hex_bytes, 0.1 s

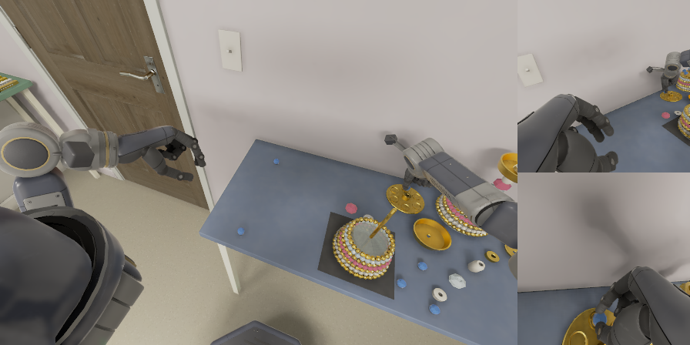R 491 602 458, 0 100 0, 87 0 49, 0, tips 9 36 123, 18 57 125, 6 44 71, -10 41 63, -21 39 57. L -133 347 305, 57 82 -3, -49 30 -82, 19, tips 15 -30 124, 24 -64 125, 6 -64 125, -10 -40 66, -21 -40 59. Base. Camera 629, 0 76 65, 100 0 0

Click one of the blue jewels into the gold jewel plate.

8017EF838800800800FFF80E7F18028008008008008008008008008008008008007FD8037FD800800800CBF800800800800800800800800800800800800800800800800800800
